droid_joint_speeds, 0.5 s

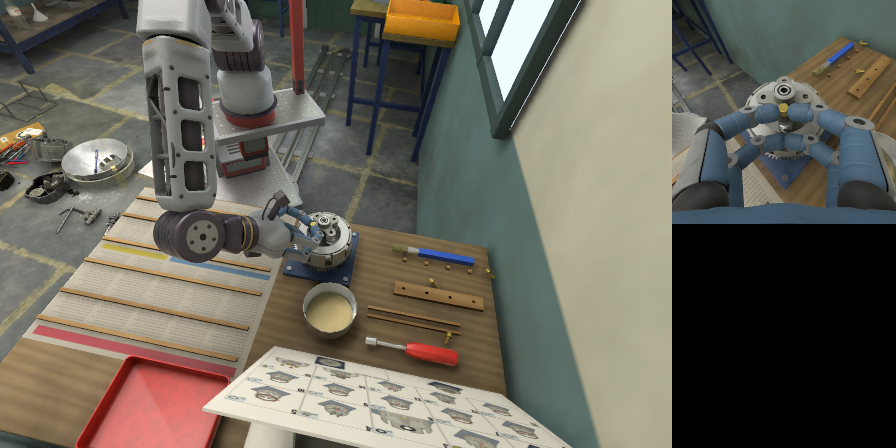R joints 21 50 87 45 83 -54, 846 -24 104, -15 81 -57, 98 18 0, 7, tips 18 -11 131, 18 12 131, -18 7 130, -18 -6 130. Torso joints 391. Camera 1223 -175 626, -56 31 -77, 43 90 5

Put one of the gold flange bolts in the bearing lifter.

[0.00, 0.00, 0.00, 0.00, 0.00, 0.00, 0.88, 0.000, -0.011, 0.000, 0.000, 0.011, 0.000, 0.000, 0.019, 0.001, 0.000, -0.019, 0.001, 0.000]
